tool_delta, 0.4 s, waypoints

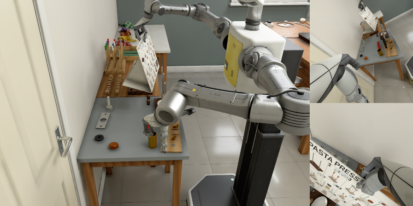R -77 538 1701, 23 97 -2, -97 23 10, 0, tips 18 44 133, 26 57 136, 7 56 135, -11 46 60. L 5 633 794, 0 100 0, 53 0 -85, 104, tips 9 9 133, 25 -111 135, 7 -112 135, -11 -43 71. Base. Camera 1007, 0 51 86, 100 0 0

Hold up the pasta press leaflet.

R416466449501506523500t505547468i491471483m498476484r500500500 L500500500500500500499t500500500m500500500r500500500 B500500500
